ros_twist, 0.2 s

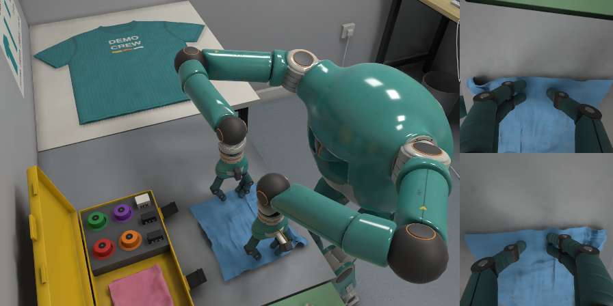R 424 -67 803, 0 1 -100, -100 9 0, 32, tips 0 -25 145, 12 24 147, -12 24 146. L 438 139 802, 0 0 -100, 100 -8 0, 31, tips 0 25 145, 12 -23 146, -12 -23 146. Base. Camera 789 584 1689, -35 -63 -70, -88 48 0

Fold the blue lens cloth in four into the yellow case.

right_twist: {linear: {x: 0.006, y: 0.001, z: -0.018}, angular: {x: 0.00, y: -0.04, z: 0.02}}
right_gripper: {position: 0.032}
right_thumb: {thumb_x: 0.000, thumb_y: 0.000, thumb_z: 0.000}
right_index: {index_x: 0.000, index_y: 0.000, index_z: 0.000}
right_middle: {middle_x: 0.000, middle_y: 0.000, middle_z: 0.000}
left_twist: {linear: {x: -0.001, y: -0.002, z: -0.016}, angular: {x: 0.00, y: 0.00, z: 0.00}}
left_gripper: {position: 0.031}
left_thumb: {thumb_x: 0.000, thumb_y: 0.000, thumb_z: 0.000}
left_index: {index_x: 0.000, index_y: 0.000, index_z: 0.000}
left_middle: {middle_x: 0.000, middle_y: 0.000, middle_z: 0.000}
cmd_vel: {linear: {x: 0.000, y: 0.000}, angular: {z: 0.00}}
